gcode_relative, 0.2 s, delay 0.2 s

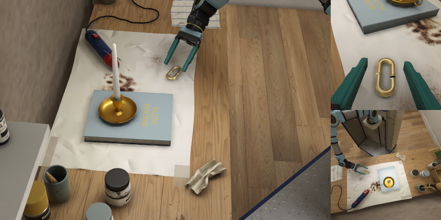R 433 -660 45, 79 25 -55, 30 -95 0, 62. Camera 1338 293 1136, -47 -52 -71, -76 65 3

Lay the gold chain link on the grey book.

G91 G1 X0.4 Y0.3 Z0.1
